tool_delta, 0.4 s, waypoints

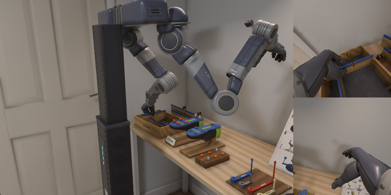R 520 151 1112, -3 81 59, 90 -23 36, 96, tips 15 -12 123, 21 106 124, 4 106 125, -13 107 122, -28 104 102. L 18 577 1670, 25 94 24, 57 6 -82, 0, tips 17 -39 124, 25 -53 125, 7 -53 125, -10 -43 56, -22 -42 51. Base. Camera 664, -1 26 97, 100 4 0

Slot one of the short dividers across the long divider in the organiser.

R501500500500500500500 L495501513500500500500t502479491i495513494m499510495r500501500l500500500 B500500500
